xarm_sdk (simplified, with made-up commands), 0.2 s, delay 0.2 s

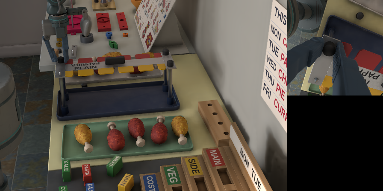R 356 -41 179, 0 0 -100, 99 -17 0, 22. Camera 77 -1534 912, 31 80 -52, 93 -38 -2
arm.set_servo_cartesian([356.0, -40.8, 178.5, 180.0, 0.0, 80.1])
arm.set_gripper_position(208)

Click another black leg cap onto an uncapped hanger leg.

arm.set_servo_cartesian([356.1, -40.8, 183.3, 180.1, -0.1, 80.1])
arm.set_gripper_position(2)
